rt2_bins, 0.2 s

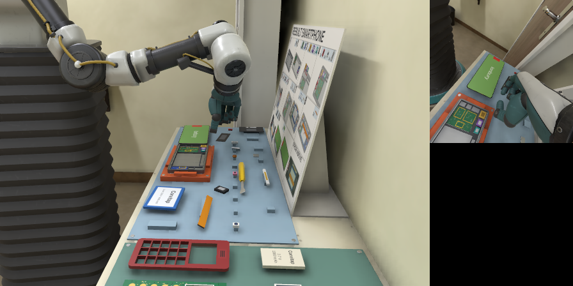R 467 -274 862, -16 -2 -99, 21 98 -5, 6, tips 17 32 107, 18 62 108, 6 44 74, -10 40 66, -22 39 59. Base. Camera 361 -1104 1132, 12 93 -34, 99 -13 0

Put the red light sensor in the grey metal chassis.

0 146 164 128 130 122 128 239 128 128 128 128 128 128 128 128 128 128 128 128 128 128 128 128 128 128
